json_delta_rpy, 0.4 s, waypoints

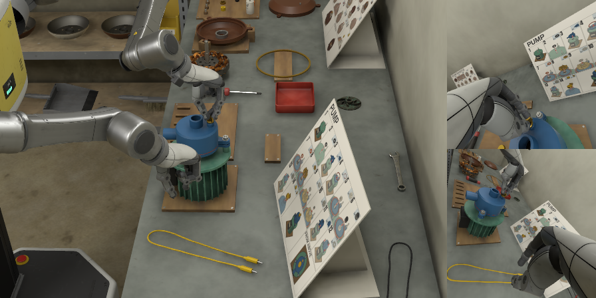R 582 -328 225, 0 0 -100, 71 70 0, 9, tips 16 32 134, 17 69 136, 7 47 81, -11 44 71. L 628 -46 235, 0 0 -100, -87 -50 0, 0, tips 17 -43 134, 26 -59 136, 6 -57 135, -11 -44 69. Base. Camera 798 -1569 1246, -7 80 -59, 100 6 -4

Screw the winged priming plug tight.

{"right": {"position": {"x": -0.4, "y": 0.2, "z": 0.2}, "thumb": {"thumb_x": -0.1, "thumb_y": 0.2, "thumb_z": 0.0}, "index": {"index_x": -0.1, "index_y": -0.1, "index_z": 0.0}, "middle": {"middle_x": 0.0, "middle_y": 0.0, "middle_z": 0.1}, "ring": {"ring_x": 0.0, "ring_y": 0.1, "ring_z": -0.6}}, "left": {"position": {"x": 0.6, "y": 0.6, "z": 0.1}, "rotation": {"roll": 0.2, "pitch": 0.2, "yaw": -35.1}, "thumb": {"thumb_x": 1.8, "thumb_y": -18.2, "thumb_z": -7.3}, "index": {"index_x": -2.9, "index_y": 11.9, "index_z": -4.2}, "middle": {"middle_x": -0.4, "middle_y": 7.7, "middle_z": -3.6}, "ring": {"ring_x": 0.0, "ring_y": 0.0, "ring_z": -4.5}}, "base": {"forward": 0.0, "left": 0.1, "turn_left": 0.0}}
